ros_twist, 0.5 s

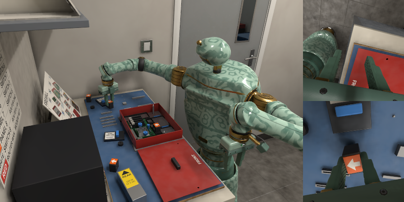R 426 -515 54, 0 -1 -100, -100 -2 0, 27. L 423 303 128, 0 0 -100, 94 -33 0, 44. Base. Camera 1053 568 703, -59 -66 -46, -75 67 1

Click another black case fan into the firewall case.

right_twist: {linear: {x: -0.025, y: 0.136, z: 0.104}, angular: {x: 0.01, y: 0.01, z: -0.15}}
right_gripper: {position: 0.000}
left_twist: {linear: {x: 0.000, y: 0.000, z: 0.000}, angular: {x: 0.00, y: 0.00, z: 0.00}}
left_gripper: {position: 0.044}
cmd_vel: {linear: {x: 0.000, y: 0.000}, angular: {z: 0.000}}
